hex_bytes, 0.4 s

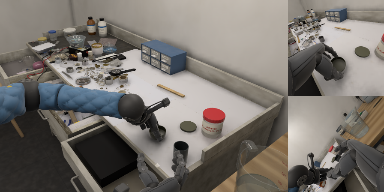R 34 452 444, -8 0 100, 99 13 8, 72, tips 17 2 124, 28 91 125, 6 90 124, -17 91 121. L 36 544 662, 42 91 4, 21 -5 -98, 34, tips 16 -12 124, 27 -80 125, 6 -45 64, -14 -43 57. Camera 567, -1 52 85, 100 1 0

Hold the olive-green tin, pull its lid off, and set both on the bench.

8008027FB8008008003F68008008008008008008008008008008008007D17F9851800800800C9D7E58C081180C745821800800800800800800
